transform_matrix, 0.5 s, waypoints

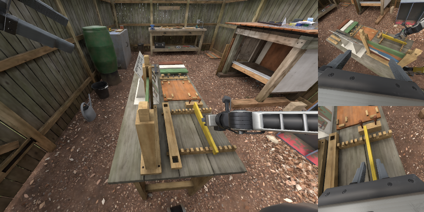R 432 -336 100, 67 -8 -74, -13 -99 -1, 30. L 460 141 484, 43 -66 -61, -90 -28 -33, 110. Base. Head -11 41. Camera 122 -17 516, 74 -15 -66, -20 -98 0
right matrix: 0.735 -0.128 0.666 0.432 -0.099 -0.992 -0.082 -0.336 0.671 -0.006 -0.742 0.100; gripper: 0.030
left matrix: -0.048 -0.900 0.433 0.460 -0.698 -0.280 -0.660 0.141 0.715 -0.333 -0.615 0.484; gripper: 0.110
base: 0.000 0.000 0.000
head: -0.200 0.721

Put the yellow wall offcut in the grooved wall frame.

right matrix: 0.736 -0.135 0.664 0.473 -0.102 -0.991 -0.088 -0.340 0.670 -0.003 -0.743 0.055
left matrix: -0.048 -0.901 0.432 0.460 -0.698 -0.279 -0.660 0.141 0.715 -0.333 -0.615 0.484
base: 0.000 0.000 -0.001
